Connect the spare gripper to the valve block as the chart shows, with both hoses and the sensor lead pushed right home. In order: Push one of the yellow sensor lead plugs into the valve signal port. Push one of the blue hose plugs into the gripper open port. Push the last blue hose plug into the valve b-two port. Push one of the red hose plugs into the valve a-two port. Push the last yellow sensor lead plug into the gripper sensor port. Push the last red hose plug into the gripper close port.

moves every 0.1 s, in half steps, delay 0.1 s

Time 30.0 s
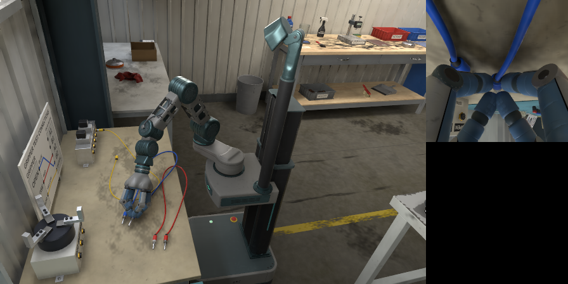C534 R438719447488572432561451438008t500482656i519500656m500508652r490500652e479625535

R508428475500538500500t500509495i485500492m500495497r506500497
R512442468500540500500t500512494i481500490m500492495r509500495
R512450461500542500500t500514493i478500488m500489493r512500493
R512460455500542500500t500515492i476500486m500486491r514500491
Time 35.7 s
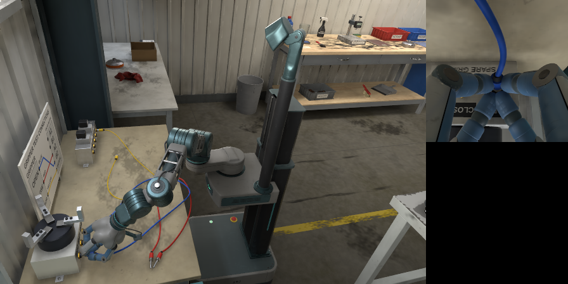C534 R414713399436576487463455419004t500484654i516500654m500507651r490500652e483646466

R467504496t500524484
hold
R484504500
R492504501
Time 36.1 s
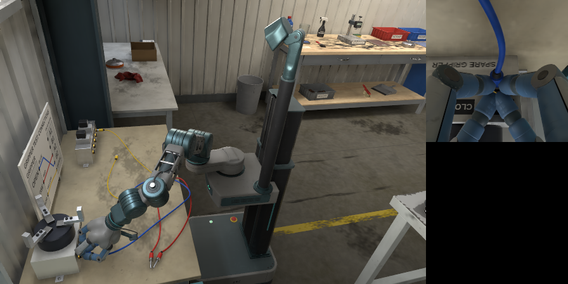C534 R411713398437576487463455419004t500484654i516500654m500507651r491500652e482647466

R496504502
R496504502
R496504502
hold
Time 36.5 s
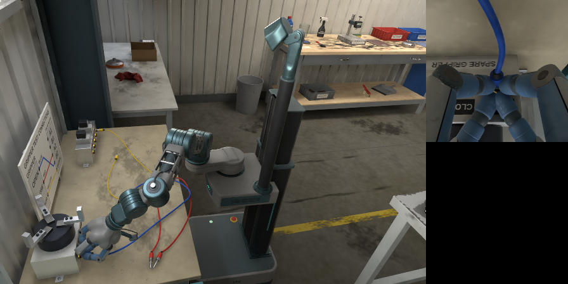C534 R411713398436576486463454419004t500484654i516500654m500507651r491500652e482647466

hold
hold
hold
hold
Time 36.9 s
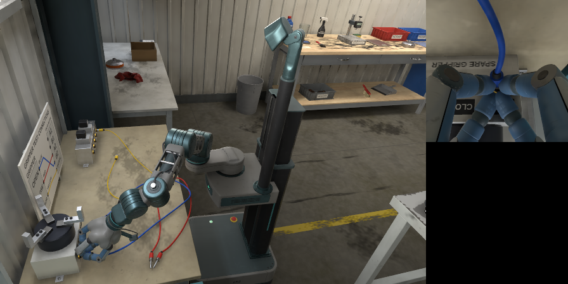C534 R411713398436575486463454419004t500484654i516500654m500507651r491500652e482647466

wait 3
Rt500522487i466500476m500476481r526500480
Rt500511494i480500488m500489493r513500492
Rt500497501i499500500m500508504r494500503
Rt500491503i508500503m500517506r485500505
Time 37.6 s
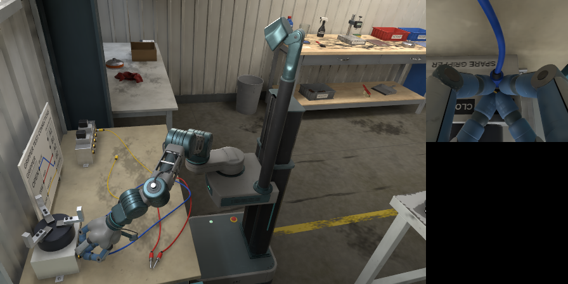C534 R411713398436575486463454420005t500484654i516500654m500508651r490500652e482647466

Rt500490504i510500504r486500505
Rt500490504i510500504
R500504503t500494502i509500503m500511504r491500504
R510502506t500499500i502500500m500512505r490500504
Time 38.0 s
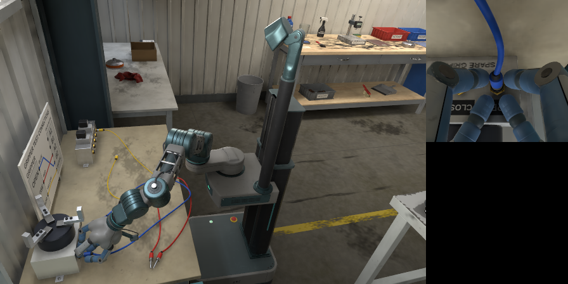C534 R412713398436575486463454419025t500474658i525500658m500517654r481500655e482647466

R518502507499498502500t500502499i499500499m500512505r490500504
R513504503499492507500m500509503r494500502
R507504501498490509500m500503501r501500500
Ri499500500m500497499r503500499
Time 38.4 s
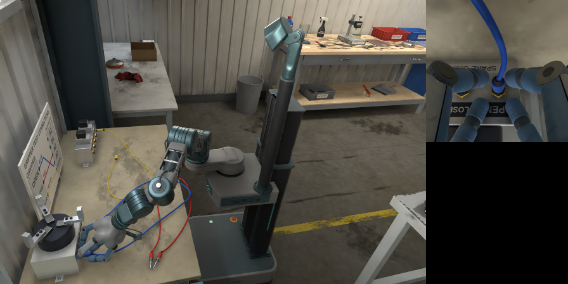C534 R414714399434573484467452419036t500475658i526500658m500529659r472500659e484645468

Rt500501500i499500500
Rm500496499r502500499
hold
Rt500505500i495500500m500494500r506500500
Rt500512500i488500500m500487500r513500500
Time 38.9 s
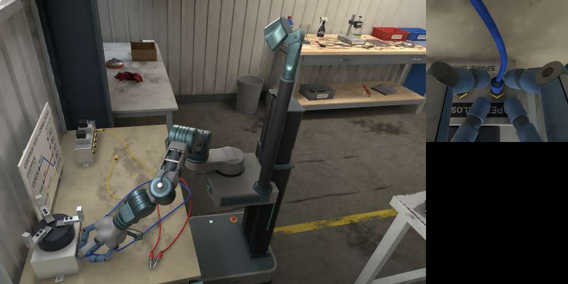C534 R414714399433572482469451418031t500475658i525500658m500525658r475500658e484645470

Rt500510500i490500500m500490500r510500500
Rt500507496i489500494m500489494r510500494
Rt500517487i473500481m500477482r522500483
Rt500524482i463500471m500470474r530500475
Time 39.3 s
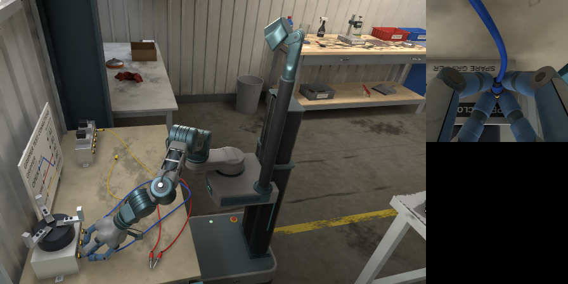C534 R415714399433572482469451418014t500481659i520500659m500514657r486500657e484645470

Rt500523485i465500475m500475480r525500481
R488496498t500520489i470500480m500478485r521500485
R483496496t500515492i476500485m500483489r517500489
R475496495t500512495i481500489m500488493r512500493
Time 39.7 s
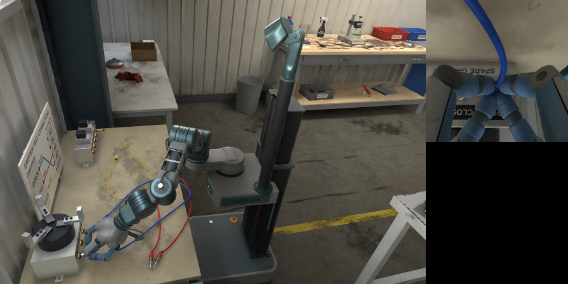C534 R415715399434573482469452418005t500485654i516500655m500509652r491500652e484645469

R470496493t500508497i486500493m500493497r506500497
R467496493t500505499i492500497m500498500r501500500
R464496493t500503500i496500499m500502502r497500502e485516496
R467498496
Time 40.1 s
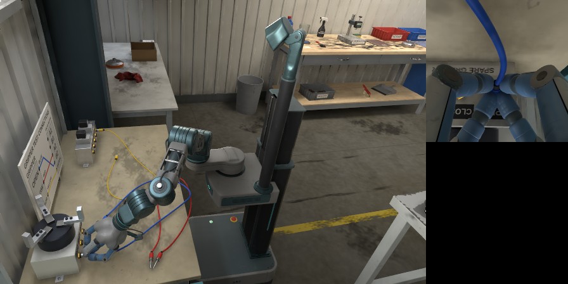C534 R415714399435574483469453417010t500482656i517500656m500510653r490500653e484645469

Rt500508497i493500497m500500499r499500500
R497502503t500509496i491500496m500498498r502500499
R503502503t500509496i489500495m500496498r504500498
R503502503t500510496i488500495m500495498r505500498
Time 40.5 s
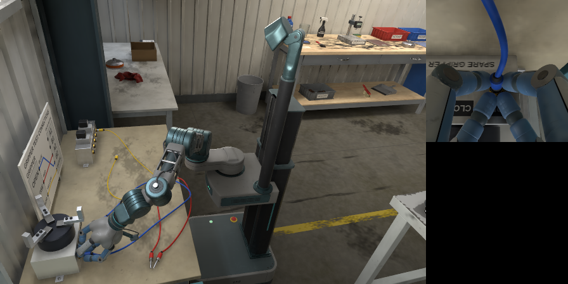C534 R411714398434573482469451418014t500479658i519500657m500512654r488500654e482647469

Rt500510495i487500493m500495497r505500497
Rt500511495i485500493m500494497r506500497
Ri484500492m500493496r507500496
Rt500512495i483500492m500492496r508500496
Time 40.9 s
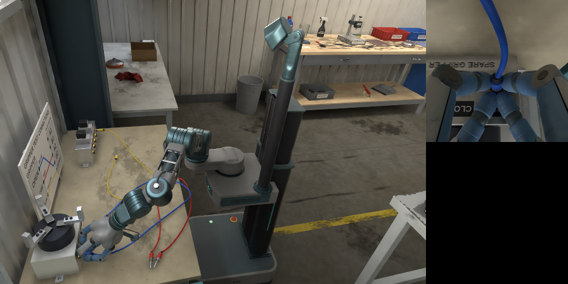C534 R411714398433572482469451419012t500480658i519500657m500510653r489500653e482647469

R499502502t500513494i482500491m500491495r509500495
R494502500
R490500499t500515493i480500490m500490494r510500494
R487500497t500515492i479500489m500488493r511500493
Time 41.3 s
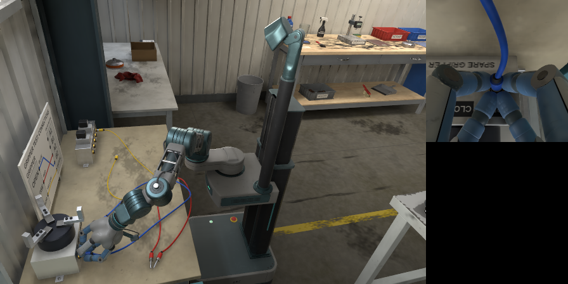C534 R411714398433572482469451418011t500480658i519500657m500510653r490500653e482647469

R483500496t500516492i478500488m500487492r512500492
R481500497t500517491i477500487r513500492
R481500497t500518491i476500486m500486491r514500491
R484500497i475500486m500485490r515500491
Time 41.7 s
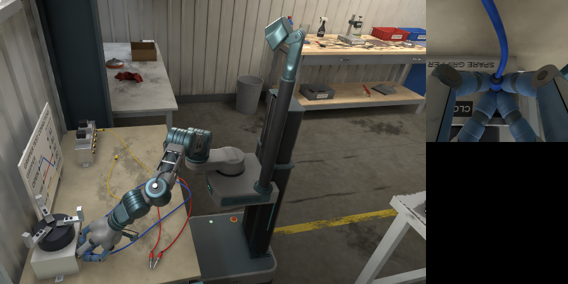C534 R411714398434573482469452418010t500480657i518500657m500509653r490500653e482647468

R487500497t500519490i474500485m500484490r516500490
R490500499t500520490i473500484m500483489r517500489
R492500501t500521489i472500483m500482488r518500488
R493500499
Rt500522488i470500481m500480486r520500486
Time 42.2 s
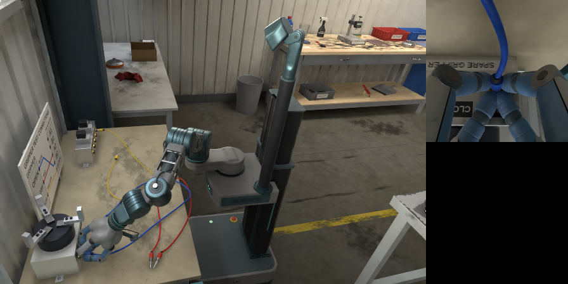C534 R411714398434573482469452418010t500480657i518500656m500509653r491500653e482647469

hold
Rt500523487i469500480m500479485r521500485
R492500501i468500479m500478484r522500484
R496500502t500524486i467500478m500477483r523500483
R500500503t500525485i466500476m500476482r524500482
R503500503
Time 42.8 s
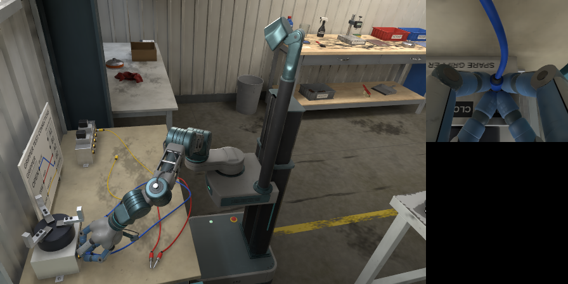C534 R411714398434573482469451418009t500481657i518500656m500508653r491500653e482647469

R505500504t500526484i464500474m500475480r525500480
Ri463500474m500474480r526500480
Rt500527484i462500473m500473479r527500479
Rt500528483i462500472m500472478r528500478
Rt500528482i461500470m500471477r529500477
Rt500529482i460500469m500471476r529500476
Rt500517491i476500486m500483488r518500488
Rt500502499i498500499m500498499r502500499
Rt500498500i502500500m500502500r498500500
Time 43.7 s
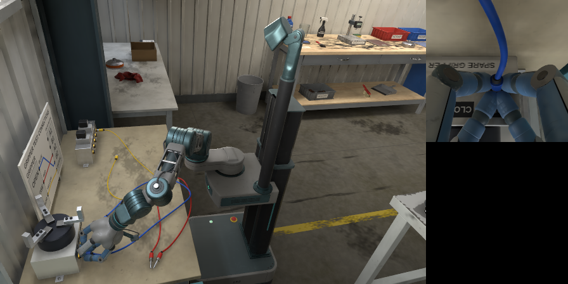C534 R411714398433572482469451419009t500481657i518500656m500508652r491500652e482647469

R506500502t500496500i504500500m500503500r496500500
Rt500494500i506500500m500509501r492500501
Rt500493500i506500500m500511503r489500503
Rt500496500i506500500m500512503r489500503
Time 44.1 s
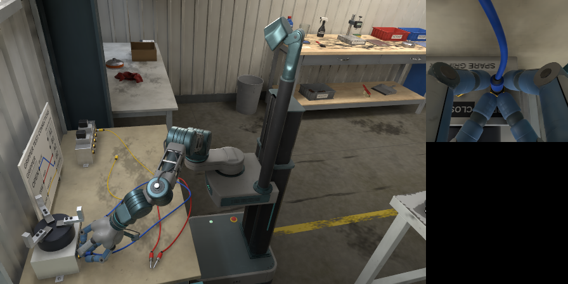C534 R412714399433572482469451419018t500476657i523500657m500513653r486500653e483646469

Rt500499500i502500500m500509503r492500503
Rr494500502
Rm500506502r494500502
Rm500506502r493500502
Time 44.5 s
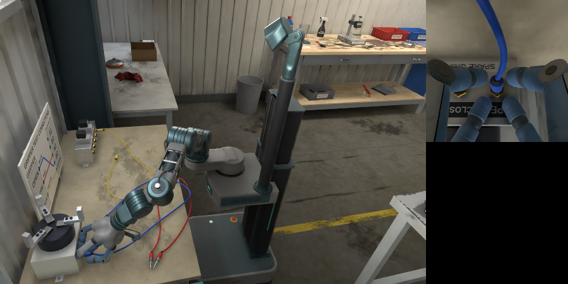C534 R412714399433572482469451418032t500473657i527500657m500523656r477500656e483646469

R497498500m500507502r493500502
R497496500m500507502r493500502
R499492502m500507502r492500502
R503484503
R512474505m500506502r493500502
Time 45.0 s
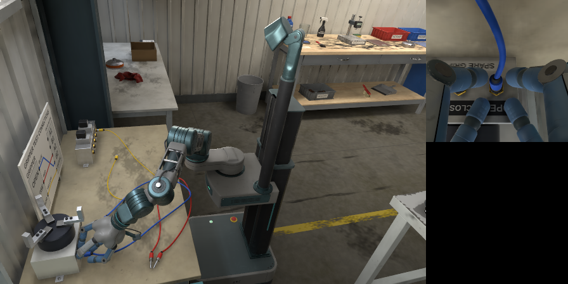C534 R413713399433572482469451418035t500473657i527500657m500527657r473500657e483646469

R526458509m500505502r495500502
R541442517500498500500m500500501r500500501
R547432537501490498500m500497499r504500499
R541432569503478497500m500496499
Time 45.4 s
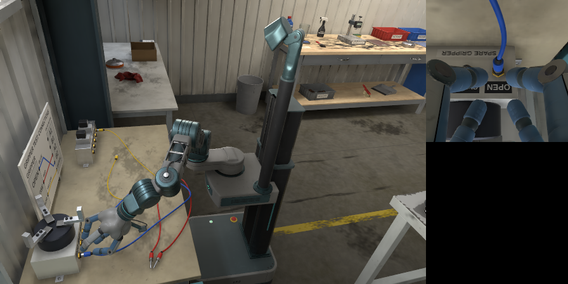C534 R419703401434572481470451418040t500473657i527500657m500531659r469500659e486641473

R525446600502466494500
R508470620505458491500
R495492627506452490500r501500500
R489504627506448490500
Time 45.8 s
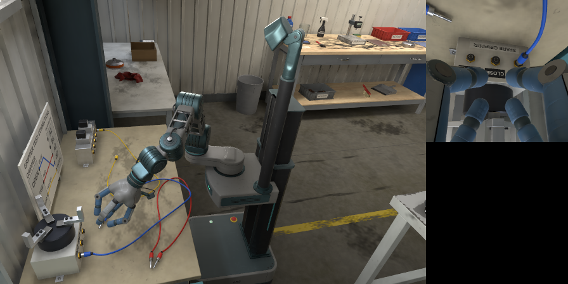C534 R424694422443575467490454412036t500473657i527500657m500528658r472500657e487627501

R486506627508446488500
R486506627508446488500
R485510623508448491500
R483516619506454492500
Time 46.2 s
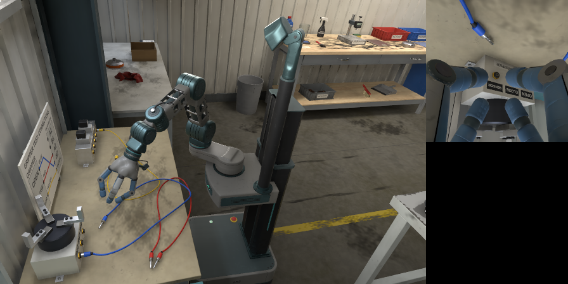C534 R421696448463580453521458412036t500473657i527500657m500528658r473500658e486620531

R484524596505464494500
R484536560504476495500
R488536527503484497500
R494522508
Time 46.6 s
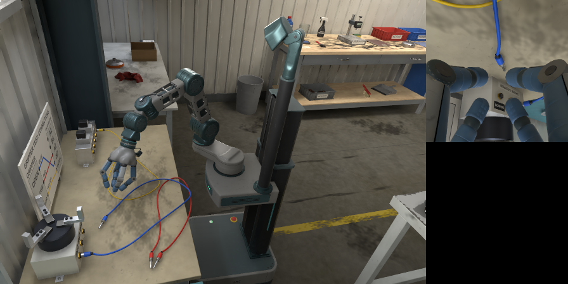C534 R418702464476583449540461417036t500473657i527500657m500528658r473500658e483620542

hold
hold
hold
R491514479496494502500
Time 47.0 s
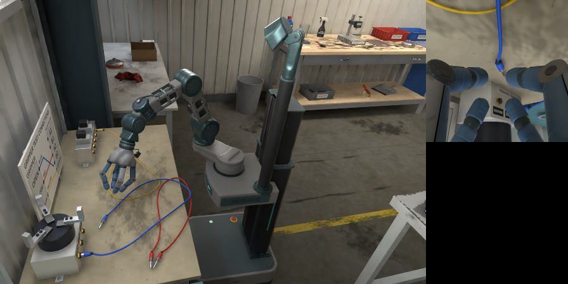C534 R418703465478583449541461418036t500473657i527500657m500528658r473500658e482621542

R484530460492488504500e464524477
R477542444488480505500e448536469
R475544440482474506500e439542469
R475546437482472506500
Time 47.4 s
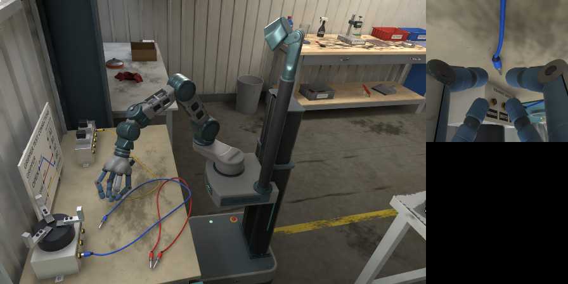C534 R415709456482579441551457426036t500473657i527500657m500528658r473500658e475625538

R477550444483476504500
R484550460487484502500
R491550479
R498540493
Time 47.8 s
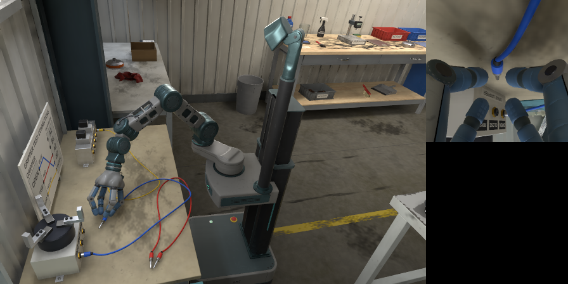C534 R411720446489573432562451438036t500473657i527500657m500528658r473500658e462635531

R500530497
R502518501
hold
R503514500t500496502i504500502
